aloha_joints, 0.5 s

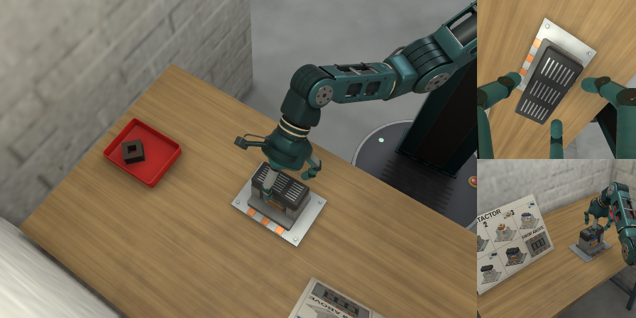R joints 38 47 67 22 -77 149, 576 -331 134, 5 -1 -100, -100 8 -5, 86, tips 0 -61 153, 40 23 152, -40 23 152. Torso joints 745. Base. Camera 966 -164 1047, -37 -27 -89, -50 86 -5
[0.663, 0.812, 1.167, 0.391, -1.341, 2.594, 0.58, 0.000, -0.061, 0.153, 0.040, 0.023, 0.152, -0.040, 0.023, 0.152, 0.745, 0.000, 0.000, 0.000]

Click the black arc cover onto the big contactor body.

[0.705, 0.817, 1.465, 0.406, -1.638, 2.680, 0.72, 0.000, -0.062, 0.152, 0.053, 0.031, 0.152, -0.054, 0.031, 0.152, 0.745, 0.000, 0.000, 0.000]
